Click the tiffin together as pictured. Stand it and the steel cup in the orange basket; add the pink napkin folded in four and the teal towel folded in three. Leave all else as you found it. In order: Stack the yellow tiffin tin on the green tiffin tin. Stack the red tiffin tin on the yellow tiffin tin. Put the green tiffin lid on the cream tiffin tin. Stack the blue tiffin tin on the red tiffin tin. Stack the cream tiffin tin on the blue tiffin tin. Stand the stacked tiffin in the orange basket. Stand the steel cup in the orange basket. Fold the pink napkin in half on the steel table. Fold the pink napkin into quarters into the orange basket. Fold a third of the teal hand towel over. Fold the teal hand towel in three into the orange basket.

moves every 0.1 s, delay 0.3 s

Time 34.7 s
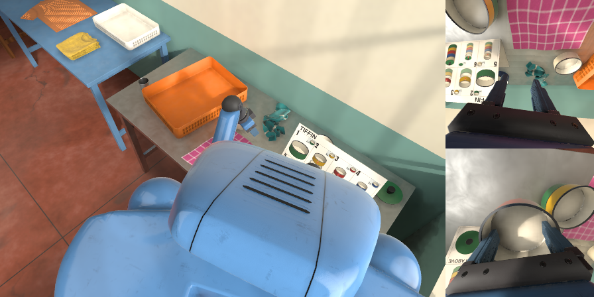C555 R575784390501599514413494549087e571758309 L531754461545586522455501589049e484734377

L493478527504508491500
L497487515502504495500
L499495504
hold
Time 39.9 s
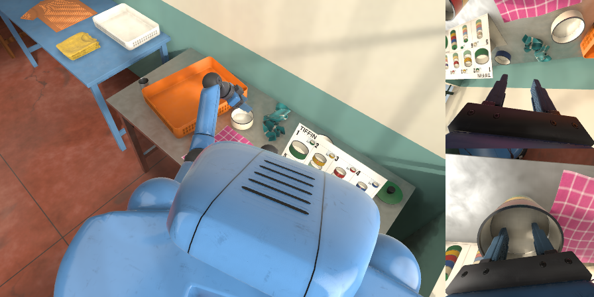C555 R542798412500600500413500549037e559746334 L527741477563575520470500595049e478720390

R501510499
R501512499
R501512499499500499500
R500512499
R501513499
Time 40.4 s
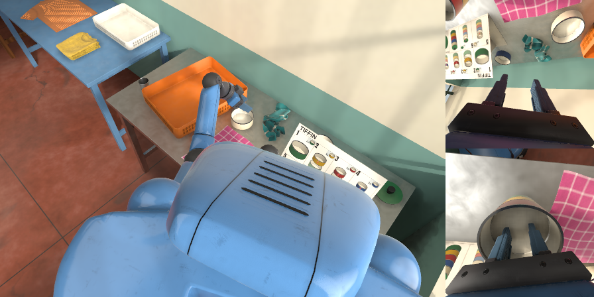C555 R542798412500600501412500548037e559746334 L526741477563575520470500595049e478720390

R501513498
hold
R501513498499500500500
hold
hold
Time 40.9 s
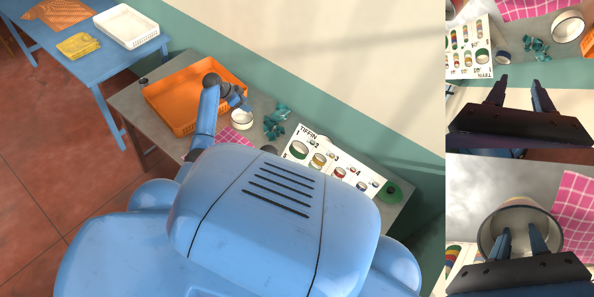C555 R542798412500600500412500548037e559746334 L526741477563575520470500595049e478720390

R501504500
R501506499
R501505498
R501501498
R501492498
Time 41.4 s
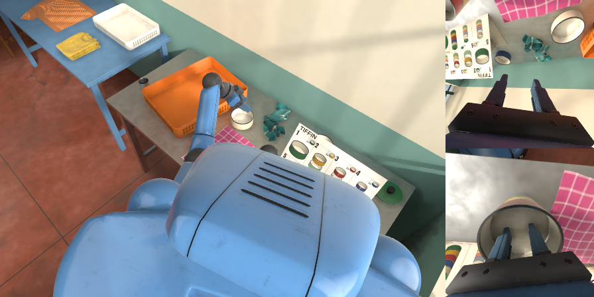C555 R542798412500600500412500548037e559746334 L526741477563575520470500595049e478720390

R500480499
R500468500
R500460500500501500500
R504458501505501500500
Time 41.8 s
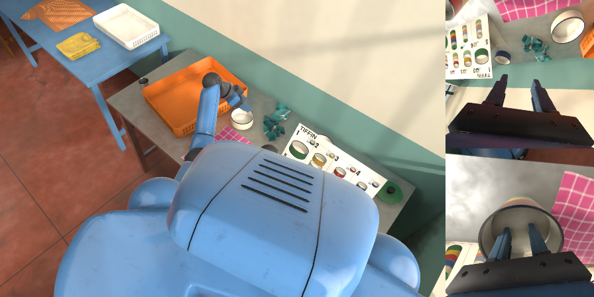C555 R543796411500600499412500548036e559746334 L527742478563575520470500595049e478720390

R512460503511499501505
R527467503513498500500
R541473502512497498509
R547475502511497497500
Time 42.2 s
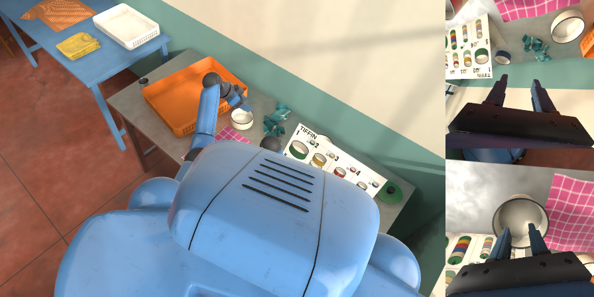C555 R543781412500600503413498549036e559745335 L527741478563575520470500595049e478720390

R548475501510497496506
R548475501510497495500
R547475501509497495504
R546475501507497495500
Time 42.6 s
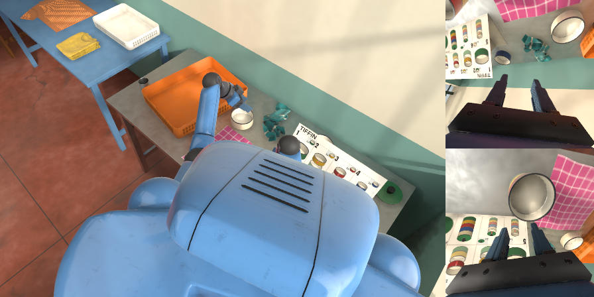C555 R562766413502597524410491544049e567749330 L527741478563575520470500595049e478720390

R546475501507498494504
R548476501506498494500
R549477500505498495503
R549480500503498495500
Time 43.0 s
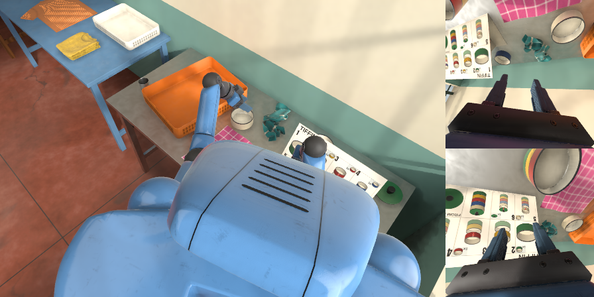C555 R583755413507593536408492538057e575749329 L526741478563575520470500595049e478720390

R549484500502498496503
R551487499500498497500
R552490499499498497500
R552494499497497498500
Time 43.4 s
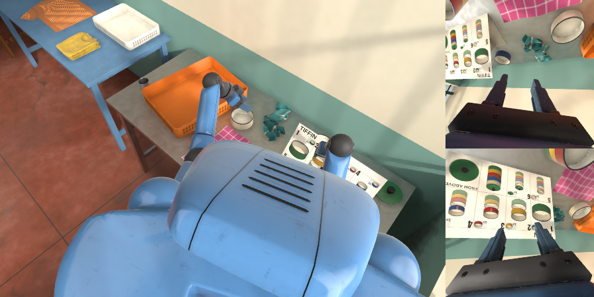C555 R604745413513589543406497534063e584747332 L527741478563575520470500595049e478720390

R552497498496497500504
R551499498495497501500
R551499498495497501500
R551499499498497501500
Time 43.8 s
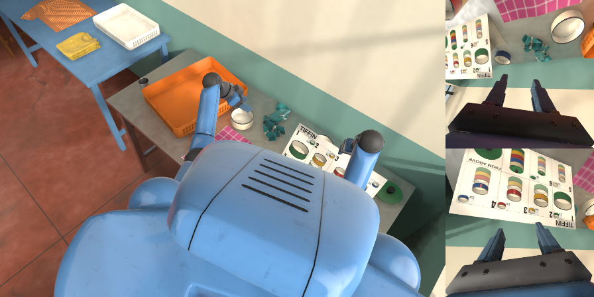C555 R628741413513590541405500530067e596741336 L527741478563575520470500595049e478720390

R551499500501497500500
R552500501502498499500
R552501502502499499503
R552503504502499499500
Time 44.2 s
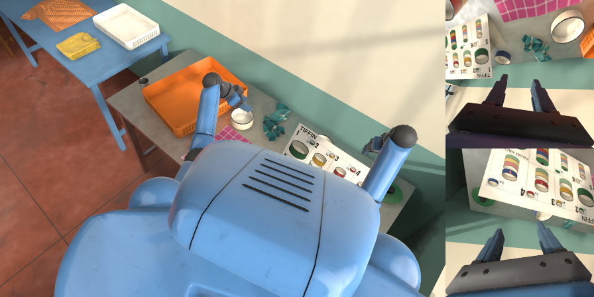C555 R651741412509593537403500525067e610732338 L527742478563575520470500595049e478720390

R551504505502499499500
R551504505502499499500
R550504504502500498500
R544503504502500498500
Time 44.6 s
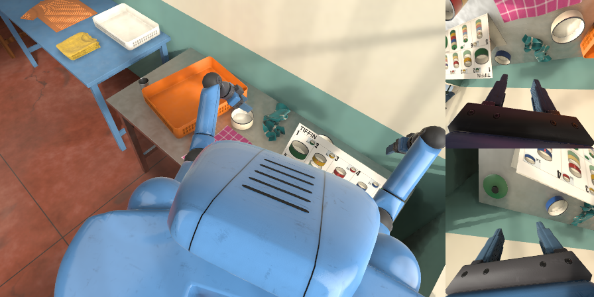C555 R674743414509592539403500523067e622722338 L527741478563575520470500595049e478720390

R534502504502499499500
R519500502
hold
hold
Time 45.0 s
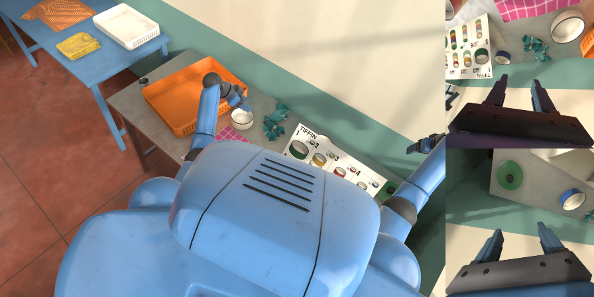C555 R695744415509591541402500522070e633707339 L527741478563575520470500595049e478720390

hold
hold
R500500500
R500501500
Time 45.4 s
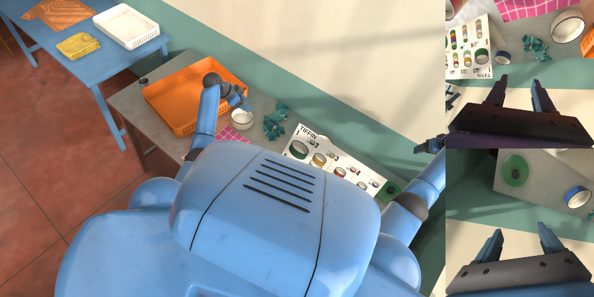C555 R698744416509590542402500521070e633705339 L527741478563575520470500595049e478720390

hold
hold
hold
R500501500 L500501500
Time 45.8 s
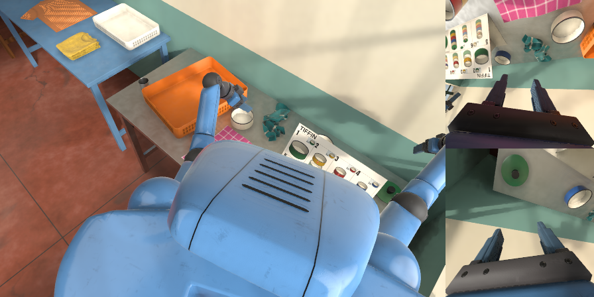C555 R698745416510590542402501521070e633706339 L527741478563575520470500595049e478720390

R500504500e500505500 L500504500e500505500
R500509500e500511500 L500509499e500511500
R500515500e500516500 L500514499e500516500
R500519500e500520500 L500519500e500519500
R500523500e499523500 L500523500e499522500
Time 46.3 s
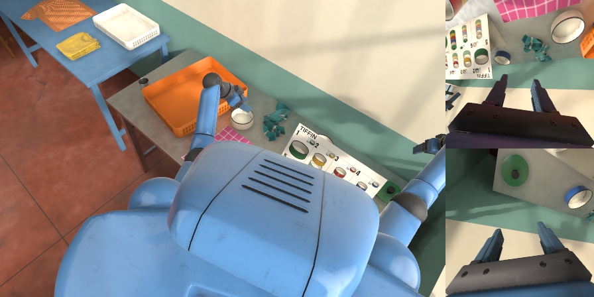C555 R698746416510590542402501521070e633708339 L527743478563575520470500595049e478722390

R500526500e499524499 L500526500e499523499
R500526500e499523499 L500527500e499523499
R500523499e500522500 L500523500e499522499
R500520499e500522500 L500520500e500521500
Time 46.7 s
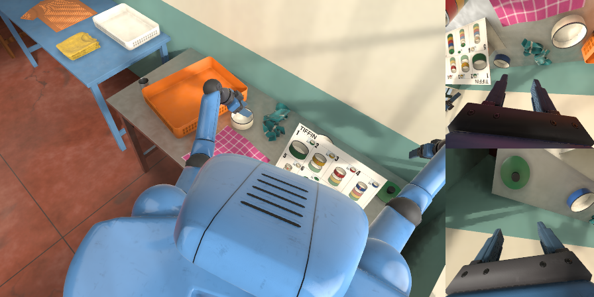C555 R698756416510590542402501521070e633718339 L527752478563575520470500595049e478732390

R500521499e500522500 L499521500e499522500
R500522500e499522500 L499522499e499522499
R500520500e500521500 L500519499e500521500
R499519500e500521500 L500519500e500521500
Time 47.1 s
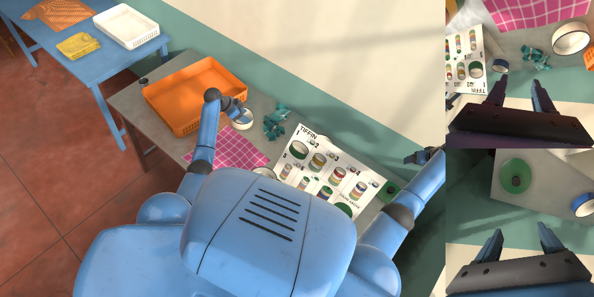C555 R698766416510590542402501521070e633728339 L527763478563575520470500595049e478742390

R500520500e500522500 L500520500e500521500
R500522500e500522500 L500522500e500522500
R500521500e500522500 L500521500e500522500
R500521500e500523500 L500521500e500522500
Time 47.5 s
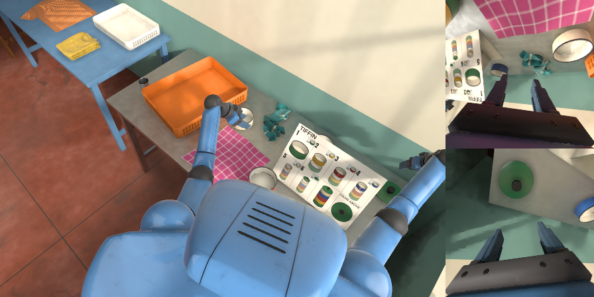C555 R698776416510590542402501521070e633737339 L527773478563575520470500595049e478751390

R500522499e499523500 L500522500e500522499
R500522499e500522500 L500522499e500522499
R500520500e500521500 L500520499e500521499
R500520500e500521500 L500520500e500521500
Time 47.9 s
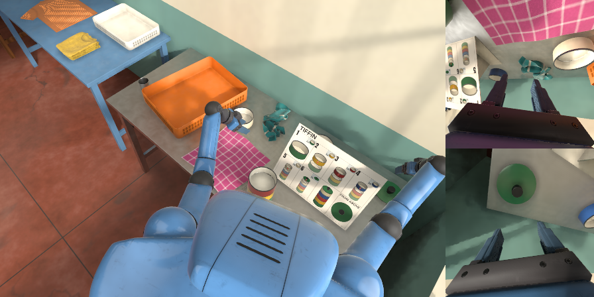C555 R698786416510590542402501521070e633747339 L527783478563575520470500595049e478761390

R500519500e500522500 L500519500e500521500
R500515500e500521500 L500515500e500520501
R500509500e500514500 L499510500e500513500
R500504499e500506500 L499505499e499506500
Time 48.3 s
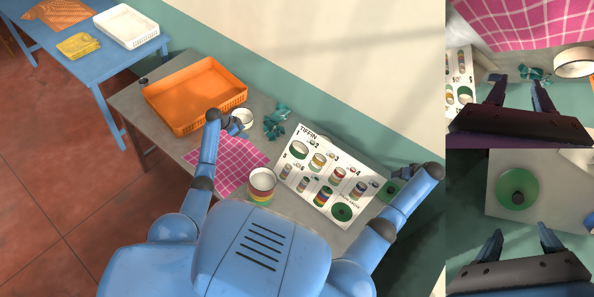C555 R698796416510590542402501521070e633756339 L527792478563575520470500595049e478771390

hold
R499500499
L500500500
hold
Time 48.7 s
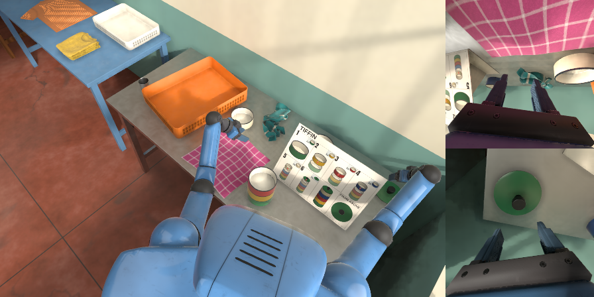C555 R698799416510590542402501521070e633760339 L527796478563575520470500595049e478774390

R500501500500500500496
R499509499
R498522496501500500495
R498532496
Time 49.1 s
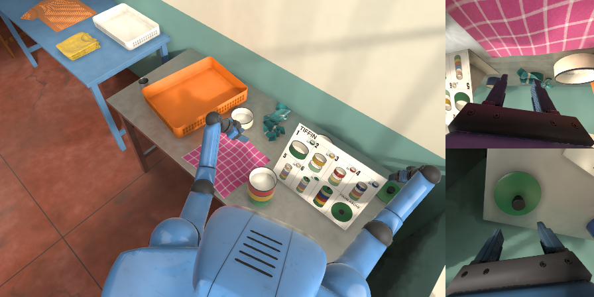C555 R698799416510590542402501521070e633760339 L527796478563575520470500595049e478774390

R499537497
R499534498
R499526499500501500460
R499516500500501500460
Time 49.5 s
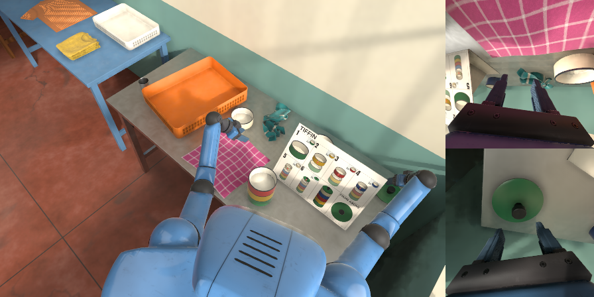C555 R697810415510590543402500521065e632766337 L527796478563575520470500595049e478774390

R500508500500500500460
R500503500500500500463
R500502499500500500500
hold
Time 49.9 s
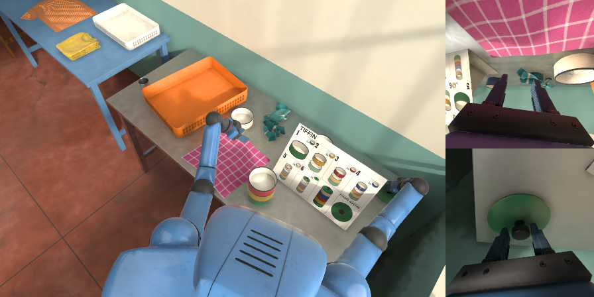C555 R697820415510590543402500522033e631767337 L527796478563575520470500595049e478774390

hold
hold
hold
hold
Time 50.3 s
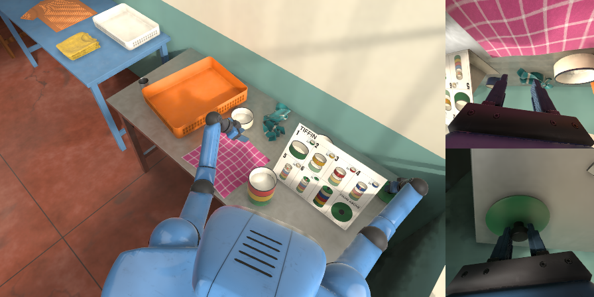C555 R697820415510590543402500522032e631767337 L526796478563575520470500595049e478774390

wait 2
R502491497
R504480494
R505473490500502500500
R504473482500505500500
R503477470500510500500
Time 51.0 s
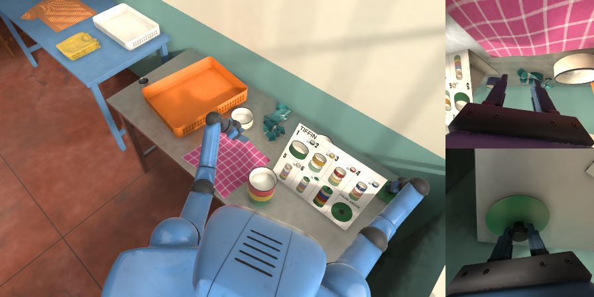C555 R698816413510590543402500522032e632767336 L527796478563575520470500595049e478774390

R501481461500514500500
R494485458500515500500
R486488459500516500500
R477491461500516501500
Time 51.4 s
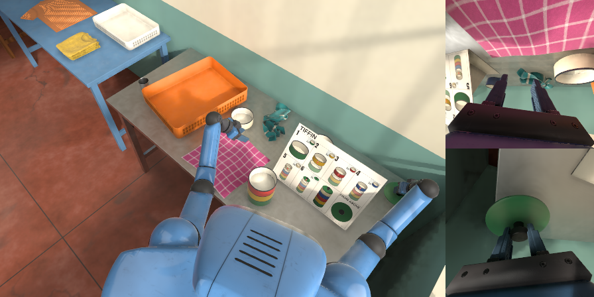C555 R699806401516590541407500536032e630776330 L527796478563575520470500595049e478774390

R472493463499516501500
R475494468499514500500
R480496475500511500500
R489498487500506501500
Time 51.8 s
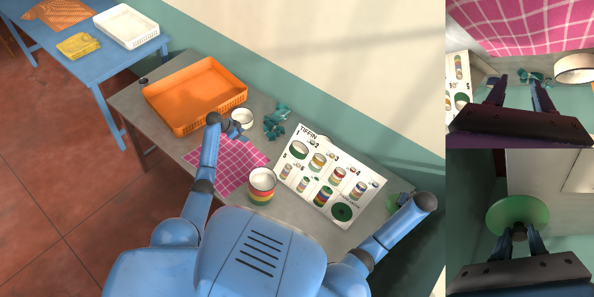C555 R690801384525590536418500557032e621791322 L527796478563575520470500595049e478774390

hold
R500500500
hold
hold
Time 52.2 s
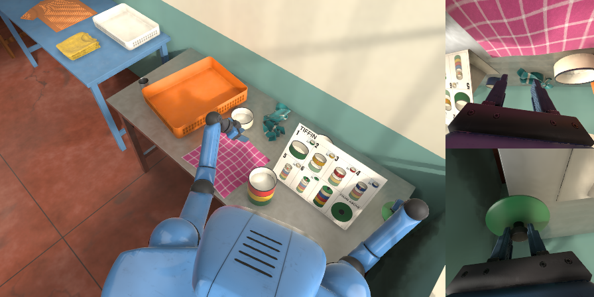C555 R685800377529590533424500565032e617795319 L527796478563575520470500595049e478774390

B501504495
B503512485
B506522474
B509530465
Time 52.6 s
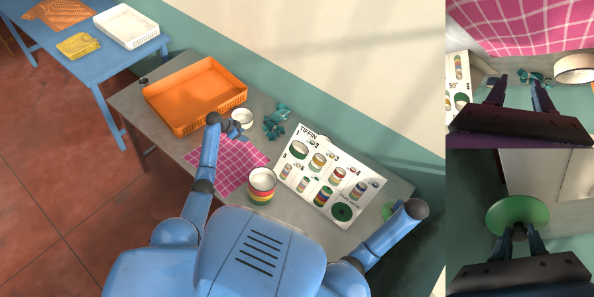C555 R685800376529590533425500566032e617795319 L527796478563575520470500595049e478774391

B512537456
B514543447
B516549440
B518554434
